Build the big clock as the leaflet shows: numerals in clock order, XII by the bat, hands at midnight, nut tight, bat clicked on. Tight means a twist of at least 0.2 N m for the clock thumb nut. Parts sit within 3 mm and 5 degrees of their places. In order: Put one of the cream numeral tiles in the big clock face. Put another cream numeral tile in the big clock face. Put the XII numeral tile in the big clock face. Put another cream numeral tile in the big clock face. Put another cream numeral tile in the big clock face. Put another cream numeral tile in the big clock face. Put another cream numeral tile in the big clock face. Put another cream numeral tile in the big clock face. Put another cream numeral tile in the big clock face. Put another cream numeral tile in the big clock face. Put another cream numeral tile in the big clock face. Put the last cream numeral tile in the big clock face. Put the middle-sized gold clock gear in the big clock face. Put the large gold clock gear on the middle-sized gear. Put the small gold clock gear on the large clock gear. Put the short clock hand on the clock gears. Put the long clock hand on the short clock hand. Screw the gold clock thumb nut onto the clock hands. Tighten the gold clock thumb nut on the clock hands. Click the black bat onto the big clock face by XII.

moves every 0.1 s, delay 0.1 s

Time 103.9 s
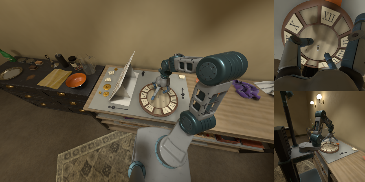C555 R550656365499600500578500438058t500461658i623500639m500538657r377500639e566552308 E510555

R518496501500504499500
R508499500500502500500
hold
hold
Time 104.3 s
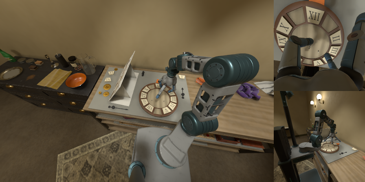C555 R559654365500600500574500433058t500461658i624500638m500538657r376500638e570551305 E510555

hold
hold
B499500501
B492500509
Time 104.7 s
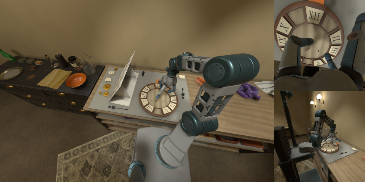C555 R559654365500600500574500433058t500461658i624500638m500538657r376500638e570551305 E510555

R500501500 B479500523
B465499540
R498499498 B453498554
B446497562
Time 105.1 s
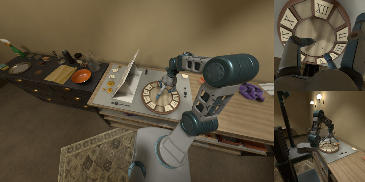C555 R559654365499600499574500433058t500461658i624500638m500538657r376500638e570551305 E510555

R499501499 B442496565
B443497563
B449497555
B458498545
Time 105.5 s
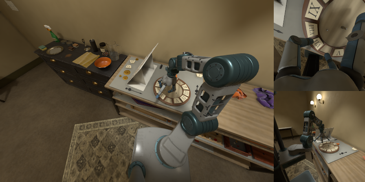C555 R559654365500600500574500433058t500461658i624500638m500538657r376500638e570551306 E510555

B470499532
B485499514
R502502502500500500500 B490500497
R502502502 B482500479
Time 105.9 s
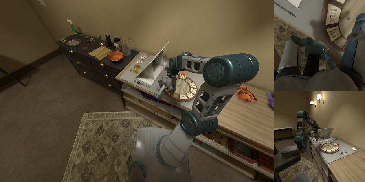C555 R559654365500600500574500433058t500461658i624500638m500538657r376500638e570551306 E510555

R501500498 B467501462
R501499496 B455502448
B448503440
R501501500 B446503440
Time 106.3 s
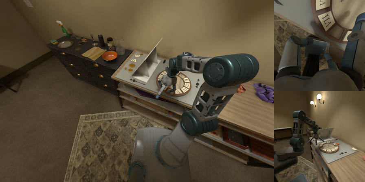C555 R559654365500600500574500433058t500461658i624500638m500538657r376500638e570551305 E510555

B449502446
B459502456
B473501470
B489500487
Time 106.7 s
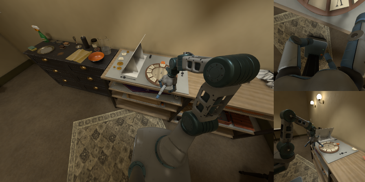C555 R560654365500600500574500433058t500461658i624500638m500538657r376500638e570551306 E510555

R498502502 B506500491
B522500478
R501503502 B536499459
B547498444
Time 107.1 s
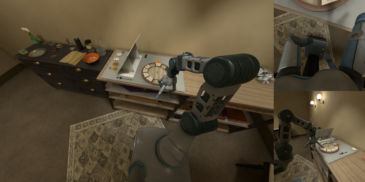C555 R559654365500600500574500433058t500461658i624500638m500538657r376500638e570551305 E510555

R502502501 B555497436
B558496433
B555497436
B549497446
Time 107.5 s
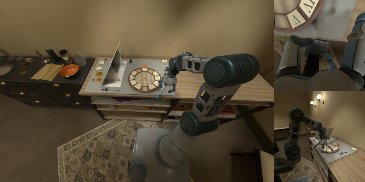C555 R560654365500600500574500433058t500461658i624500638m500538657r376500638e570551305 E510555

B538498458
B525499473
R499500498
hold
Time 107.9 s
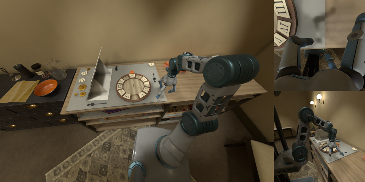C555 R559654364500600500574500433058t500461658i624500638m500538657r376500638e569551304 E510555

hold
hold
B500500500
B505500505
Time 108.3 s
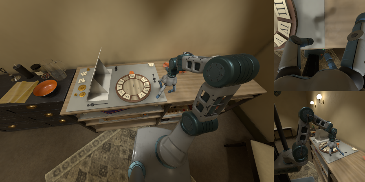C555 R559654365500600500574500433058t500461658i624500638m500538657r376500638e570551305 E510555

B517500518
B532501535
R499503503 B545502551
R498502502 B552503559
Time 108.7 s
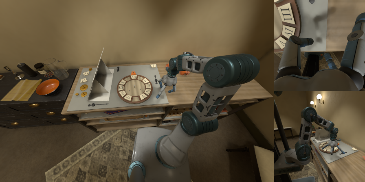C555 R559654365500600500574500433058t500461658i624500638m500538657r376500638e570551305 E510555

B554503559
B550503553
R500501499 B540502543
B526501527
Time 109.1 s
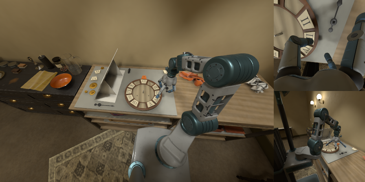C555 R559654365500600500574500433058t500461658i624500638m500538657r376500638e569551305 E510555

B511501510
R490496492
hold
R492498496
